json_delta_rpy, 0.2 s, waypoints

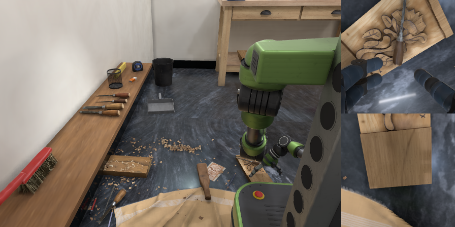R 458 11 99, 10 2 -99, 24 -97 0, 126, tips 0 -86 139, 12 85 140, -12 85 140. L 623 18 117, -2 -5 -100, 90 -44 0, 40, tips 0 29 146, 12 -28 146, -12 -28 146. Camera -628 422 1090, 87 10 -49, 10 -99 -2

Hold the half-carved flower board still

{"right": {"position": {"x": 1.6, "y": -0.1, "z": -17.6}, "thumb": {"thumb_x": 0.0, "thumb_y": 4.0, "thumb_z": 3.0}, "index": {"index_x": 0.0, "index_y": -5.0, "index_z": 3.0}, "middle": {"middle_x": 0.0, "middle_y": -5.0, "middle_z": 3.0}}, "left": {"position": {"x": 0.6, "y": -1.0, "z": -14.7}, "grip": 0.30, "thumb": {"thumb_x": 0.0, "thumb_y": -3.0, "thumb_z": -0.5}, "index": {"index_x": 0.0, "index_y": 1.5, "index_z": 0.0}, "middle": {"middle_x": 0.0, "middle_y": 1.5, "middle_z": 0.0}}}
